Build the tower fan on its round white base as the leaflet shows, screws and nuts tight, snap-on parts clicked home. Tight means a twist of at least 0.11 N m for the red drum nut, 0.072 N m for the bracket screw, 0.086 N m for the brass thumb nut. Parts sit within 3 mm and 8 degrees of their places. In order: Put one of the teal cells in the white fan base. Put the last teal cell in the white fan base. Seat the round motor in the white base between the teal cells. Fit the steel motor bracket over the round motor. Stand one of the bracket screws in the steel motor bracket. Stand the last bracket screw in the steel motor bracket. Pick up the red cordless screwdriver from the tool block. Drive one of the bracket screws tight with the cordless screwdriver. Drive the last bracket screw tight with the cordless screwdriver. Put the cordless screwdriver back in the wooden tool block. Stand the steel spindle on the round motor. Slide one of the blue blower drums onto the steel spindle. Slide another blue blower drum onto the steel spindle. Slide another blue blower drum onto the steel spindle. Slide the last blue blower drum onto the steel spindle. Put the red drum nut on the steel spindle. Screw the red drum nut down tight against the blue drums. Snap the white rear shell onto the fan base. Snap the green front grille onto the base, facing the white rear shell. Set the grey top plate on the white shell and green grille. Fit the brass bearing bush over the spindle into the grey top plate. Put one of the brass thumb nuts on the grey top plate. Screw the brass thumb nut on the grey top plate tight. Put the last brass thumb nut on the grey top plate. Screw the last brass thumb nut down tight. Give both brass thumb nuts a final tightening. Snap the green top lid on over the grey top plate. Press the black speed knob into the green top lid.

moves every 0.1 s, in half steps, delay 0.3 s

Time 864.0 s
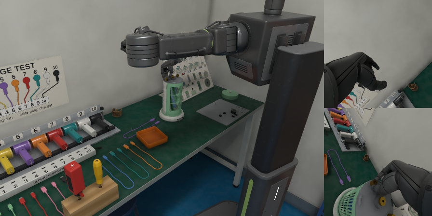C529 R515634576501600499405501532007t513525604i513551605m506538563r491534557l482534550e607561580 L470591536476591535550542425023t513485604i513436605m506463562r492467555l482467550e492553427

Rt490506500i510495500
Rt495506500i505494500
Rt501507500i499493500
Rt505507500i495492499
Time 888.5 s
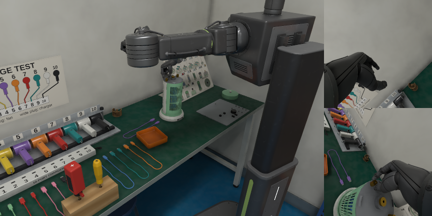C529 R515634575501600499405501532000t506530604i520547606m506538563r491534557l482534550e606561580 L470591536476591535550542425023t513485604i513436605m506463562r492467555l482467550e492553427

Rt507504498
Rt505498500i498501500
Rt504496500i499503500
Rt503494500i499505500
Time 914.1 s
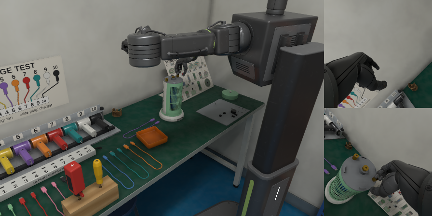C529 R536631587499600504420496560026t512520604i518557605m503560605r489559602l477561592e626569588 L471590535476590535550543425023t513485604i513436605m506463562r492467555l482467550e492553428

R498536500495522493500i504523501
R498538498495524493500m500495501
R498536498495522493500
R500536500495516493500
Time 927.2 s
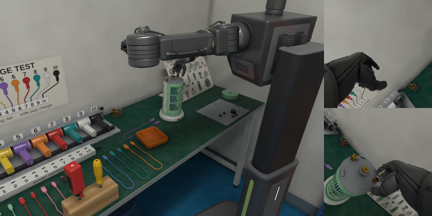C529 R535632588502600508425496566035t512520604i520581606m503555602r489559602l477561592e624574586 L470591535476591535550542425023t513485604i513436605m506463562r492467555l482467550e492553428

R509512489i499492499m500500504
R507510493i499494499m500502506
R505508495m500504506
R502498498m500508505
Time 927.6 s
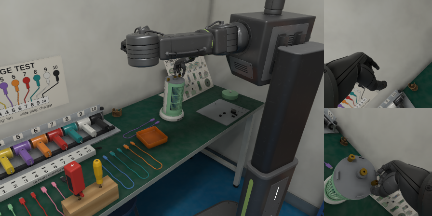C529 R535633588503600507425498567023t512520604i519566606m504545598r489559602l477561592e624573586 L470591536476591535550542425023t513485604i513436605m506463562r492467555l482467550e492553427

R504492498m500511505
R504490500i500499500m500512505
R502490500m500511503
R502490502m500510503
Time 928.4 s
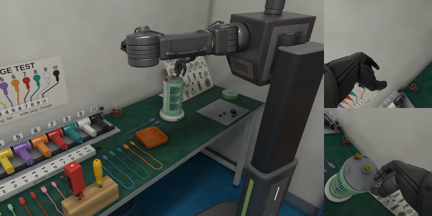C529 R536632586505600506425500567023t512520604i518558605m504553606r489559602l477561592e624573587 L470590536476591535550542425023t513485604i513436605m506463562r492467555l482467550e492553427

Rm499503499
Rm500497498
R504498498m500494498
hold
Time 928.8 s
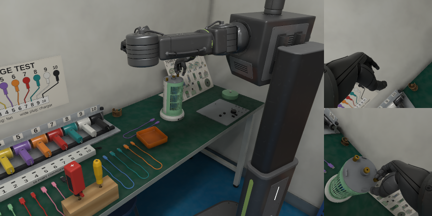C529 R536631587505600506425500567027t512520604i518558605m503562607r489559602l477561592e624572587 L470591536476591535550542425023t513485604i513436605m506463562r492467555l482467550e492553427

R502488498500496500500
R498468496500490500500
R489458489498474500500
R478464479498454500500e499472506
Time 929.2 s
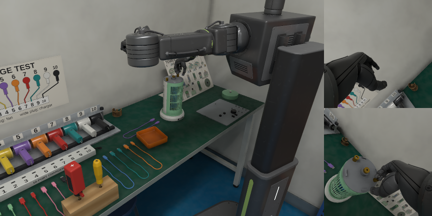C529 R536631587505600506426500567026t512520604i518558605m503560605r489559602l477561592e624572587 L470591536476591535550542425023t513485604i513436605m506463562r492467555l482467550e492553427

R471474474496438502500e494476503
R467482472496430502500e492478501
R465484470496426502500
R463484469498424502500
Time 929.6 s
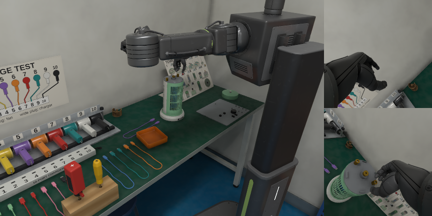C529 R534626586504600505418501557026t512520604i518558605m503559605r489559602l477561592e625569588 L470591536476591535550542425023t513485604i513436605m506463562r492467555l482467550e492553427

R463486471498426504500
R463490471496428504500
R471506476496440504500
R482532484498460502500
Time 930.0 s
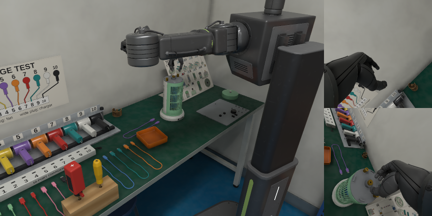C529 R528623581503600505402502520026t512520604i518558605m503559605r489559602l477561592e623566588 L470591536476591535550542425023t513485604i513436605m506463562r492467555l482467550e492553427

R491542491500478502500
R498532496500490502500
hold
hold
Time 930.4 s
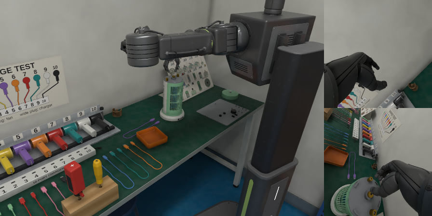C529 R522624577501600504401501485026t512520604i518558605m503559605r489559602l477561592e619568585 L470591536476591535550542425023t513485604i513436605m506463562r492467555l482467550e492553427

hold
hold
R502508498
R500516500
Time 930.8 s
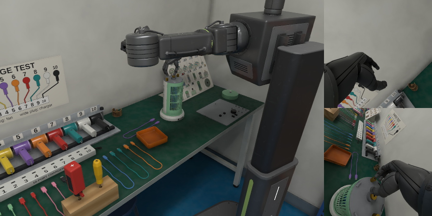C529 R522628577500600503402501481026t512520604i518558605m503559605r489559602l477561592e618571584 L470591536476591535550542425023t513485604i513436605m506463562r492467555l482467550e492553427

R500518500
R502516500
hold
hold
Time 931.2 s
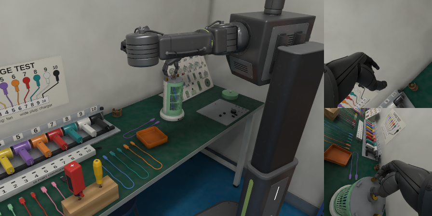C529 R521630577500600503402501481026t512520604i518558605m503559605r489559602l477561592e617571584 L470591536476591535550542425023t513485604i513436605m506463562r492467555l482467550e492553427

hold
R504504498i500501500
R504510498
R504516498
R504520500
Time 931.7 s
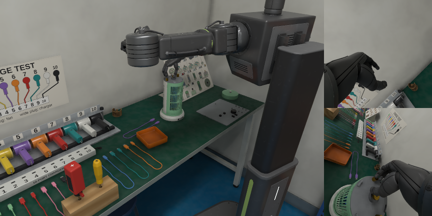C529 R521631577500600503402500481026t512520604i518558605m503559605r489559602l477561592e617573584 L470591536476591535550542425023t513485604i513436605m506463562r492467555l482467550e492553427

R504526500
R504530500m501500501
Rm501501501
hold
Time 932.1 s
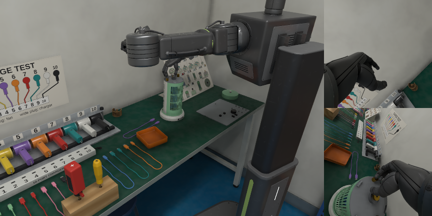C529 R521631576499600503402499481025t512520604i518557604m503558605r489559602l477561592e617573583 L470590536476591535550542425023t513485604i513436605m506463562r492467555l482467550e492553428

Ri500503502m501502502
Ri500504502
Rm500503502
Ri500505503m500504503
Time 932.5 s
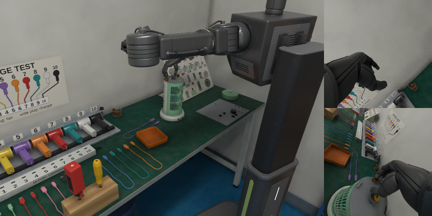C529 R521632576497600503402498481023t512520604i518555603m503557604r489559602l477561592e617574583 L470591535476591535550542425023t513485604i513436605m506463562r492467555l482467550e492553428

R508530501i500506503
R508532501501506494500m500505503
R506534499501514494500i500508503
R506534497501520494500i500509503m501505502
R506536497501522494500i501510503m501506502
R506536497503522494500i501511503
R506536497503520492500i501512503m500506502
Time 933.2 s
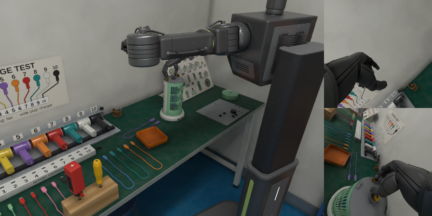C529 R521632576497600503401497484023t512520604i517555604m503557605r489559602l477561592e617574583 L470590535476591535550542425023t513485604i513436605m506463562r492467555l482467550e492553428

R504536498501516492500i501513503
Ri501514503m500505502
hold
Ri502515502m500504502
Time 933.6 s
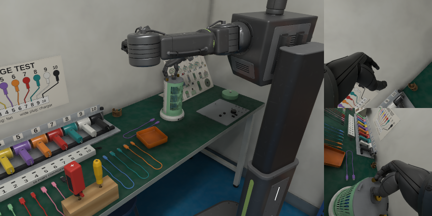C529 R521631576497600504400497496024t512520604i517555605m504559605r489559602l477561592e618573584 L470590535476591535550542425023t513485604i513436605m506463562r492467555l482467550e492553428

Ri502516502
hold
R502536500501504492500i502517502
R502536498501510492500i502518502m499503502
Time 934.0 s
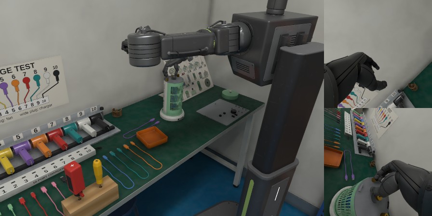C529 R521631575497600504400497500025t512520604i517555605m504560606r489559602l477561592e618573584 L471590535476591535550543425023t513485604i513436605m506463562r492467555l482467550e492553428

R502536498499516492500
R502538496499520492500i502519501
R502536496499522494500i503520501m499502501
R500536496499524494500
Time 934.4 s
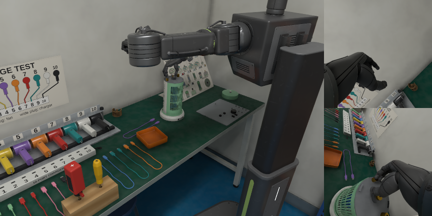C529 R521631575497600505400497503025t512520604i517555605m504560606r489559602l477561592e618573584 L471590535476591535550543425023t513485604i513436605m506463562r492467555l482467550e492553428

R500536498497520494500i503520502
Ri503521502m499500502
hold
R500534500499502492500i503522502m499499502
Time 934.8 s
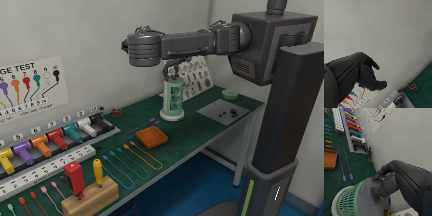C529 R521632575497600504401497515026t512520604i517556604m503561605r489559602l477561592e617574583 L471590535476591535550543425023t513485604i513436605m506463562r492467555l482467550e492553428

Ri504523502
hold
Ri504524502m499498502
R502536500
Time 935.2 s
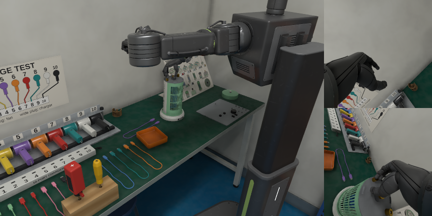C529 R521632575497600504402497519026t512520604i517556604m503561605r489559602l477561592e617575583 L471590535476590535550543425023t513485604i513436605m506463562r492467555l482467550e492553428

R500536500499508492500i504524501m499497502
R500536498499514492500
R498536498499520492500i504525500
R498536498499522492500m500496501
R500536498499524492500
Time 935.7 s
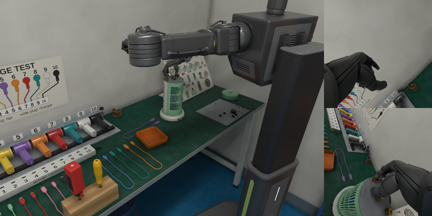C529 R521631574498600505402497521026t512520604i518557605m503561606r489559602l477561592e617575583 L471590535476590535550543425023t513485604i513436605m506463562r492467555l482467550e492553428

R504534496499522494500i499496500
R511530495499516494500i497483501m500500505
Ri497482500m500502506
Ri498488499m500503507
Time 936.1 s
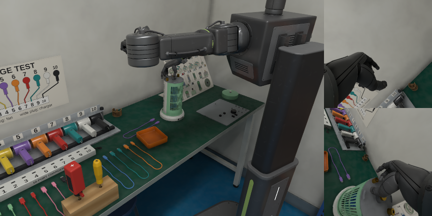C529 R519633574499600506405498532035t512520604i521580605m503555602r489559602l477561592e615576582 L469591535476591535551542425023t513485604i513436605m506463562r492467555l482467550e492553428

hold
Ri500496499m501502507
Rm501502507
R510530497i500496499
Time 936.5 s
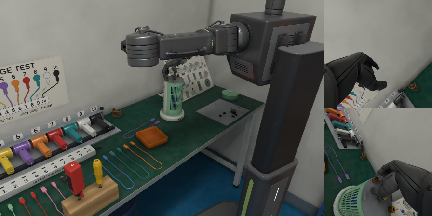C529 R520632574500600506407497537027t512520604i518562606m503557602r489559602l477561592e614576581 L470590535476591535550542425023t513485604i513436605m506463562r492467555l482467550e492553428

R510528497m501503507
R508528499m501503506
Ri499498500m501504506
R506528499m500505506
R508526499
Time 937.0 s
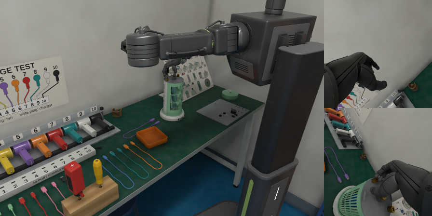C529 R520632574499600507407497537025t512520604i518558605m504557604r489559602l477561592e614576581 L470590536476591535550542425023t513485604i513436605m506463562r492467555l482467550e492553428

Rm500507506
hold
Ri500499500m500508505
Rm500509505
Ri501500500m500510505
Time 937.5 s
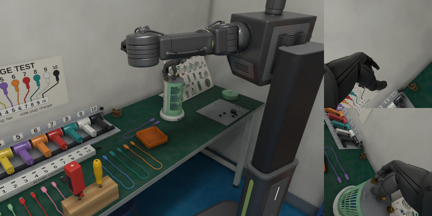C529 R519632574500600506407498537024t512520604i517558605m504556605r489559602l477561592e614576581 L470590536476591535550542425023t513485604i513436605m506463562r492467555l482467550e492553428

hold
Rm500510505
Rm500511505
R506526501
hold
Rm500512506
Ri499500500
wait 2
R506524501m499513505
R506522501
R506518501m499514506
hold
R504516500
R504514500i500499500m500514505
hold
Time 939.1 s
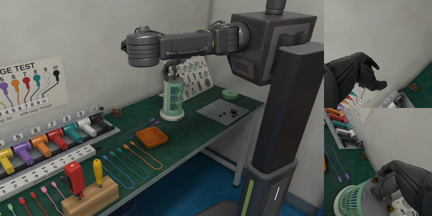C529 R520632574500600506407498537025t512520604i517559605m503557605r489559602l477561592e614576581 L470590535476591535550542425023t513485604i513436605m506463562r492467555l482467550e492553428

Ri500498500m500515505
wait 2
R504514500i500498500m499516504
R506512501
R506510501
hold
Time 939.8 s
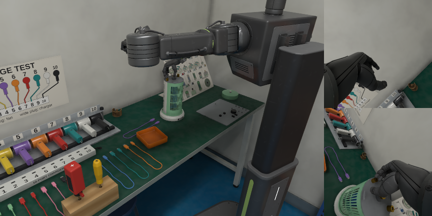C529 R520631574501600506407499537026t512520604i517559606m503558606r489559602l477561592e614576581 L470590536476591535550542425023t513485604i513436605m506463562r492467555l482467550e492553428

R504508500
R504506500i500497499
R504504500
R504502502i500496499
R502502502i500499500m500515503
R502502502i500501500m500513502
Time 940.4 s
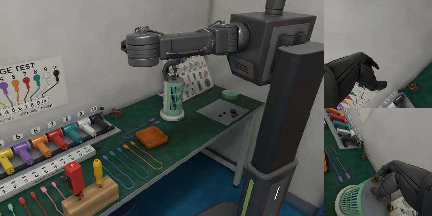C529 R520631574501600505407499537027t512520604i518560606m503559606r489559602l477561592e614576581 L470591536476591535550542425023t513485604i513436605m506463562r492467555l482467550e492553428

Ri500502500
R502502500m499511501
Rm500498499
Rm500490498
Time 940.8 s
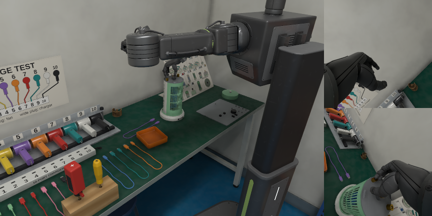C529 R520631574502600505407500537027t512520604i518557605m504562607r489559602l477561592e614575581 L470590536476591535550542425023t513485604i513436605m506463562r492467555l482467550e492553428

Rm500489498
Rm500492497
Rm500495498
R502498500
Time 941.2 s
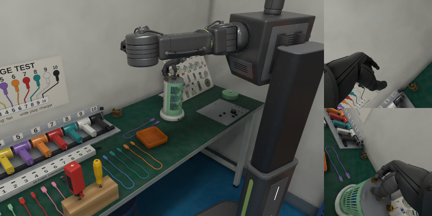C529 R520631574502600505407500537030t512520604i518558605m503567608r489559602l477561592e614575581 L469591536476591535550542425023t513485604i513436605m506463562r492467555l482467550e492553427

R500492500500500502500
R500484500502500504500
R498478500
R498472500502500504500
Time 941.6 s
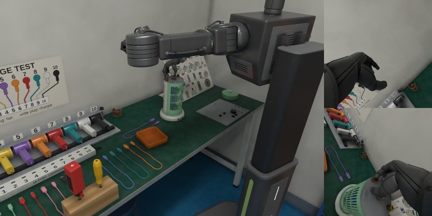C529 R520631574502600505407500537026t512520604i518558605m503559605r489559602l477561592e614575581 L470591536476591535550542425023t513485604i513436605m506463562r492467555l482467550e492553427

R498460500
R500452500502500502500
R502460500
R504476498
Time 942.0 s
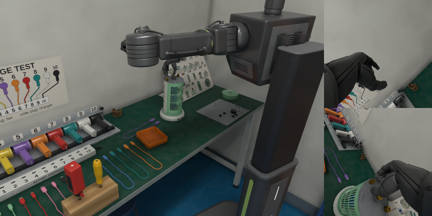C529 R519628574500600505407498537026t512520604i518558605m503558605r489559602l477561592e614574582 L470591536476591535550542425023t513485604i513436605m506463562r492467555l482467550e492553427

hold
hold
hold
hold
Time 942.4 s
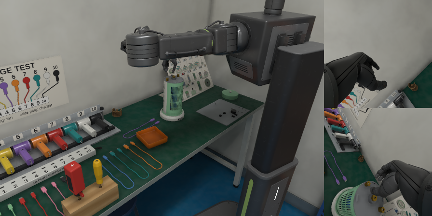C529 R519622574500600506407497537026t512520604i518558605m503558605r489559602l477561592e615572583 L470591536476591535550542425023t513485604i513436605m506463562r492467555l482467550e492553427

Rt500499500i500502500
Rt500493502i499509502m500494497r500495498l500499500
Rt500484502i497517502m501484482r501482487l502488496
Rt500476500i496524499m502479467r502476473l505476484
Rt501480498i496521497m502486465r502481461l505475469
Rt501485497m501496480r501492467l502485466
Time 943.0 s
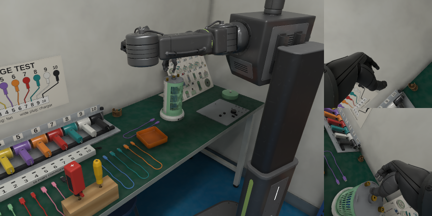C529 R519622574500600506407497537029t512518605i517562606m503557604r489558602l477561592e615571583 L470591536476591535550542425023t513485604i513436605m506463562r492467555l482467550e492553427

Rt500492498m500499492r500499485
Rm500500496r500500497
Rr500500498l501500498
R514494514496494500500t500506501i500494501r500501497l500501497
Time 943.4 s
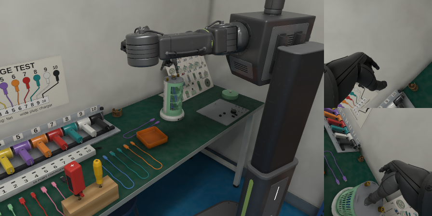C529 R519622574500600506407497537057t513492604i513587604m505537566r492533559l482532557e615571583 L470591536476591535550542425023t513485604i513436605m506463562r492467555l482467550e492553427

R537484543490486499500t500511501i500489501m500500499
R548492556488482499500t500512501i500488501e555490529
R544516552490484499500t500512500i500493499e546498522
R529530532t500511500i500493499e525508509
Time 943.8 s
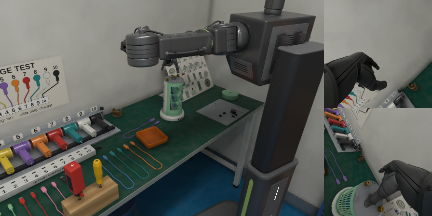C529 R520622575500600505407498536054t513493604i513583606m505537563r491534556l482533551e615571583 L470591536476591535550542425023t513485604i513436605m506463562r492467555l482467550e492553427

R514526514496496500500t500501500i500501500
Rt500505500i500495500m500500498r500500498l501500499
Rt500503500m500499500r501500500l501500500
Rt500502500i500497500m500500501r500500501
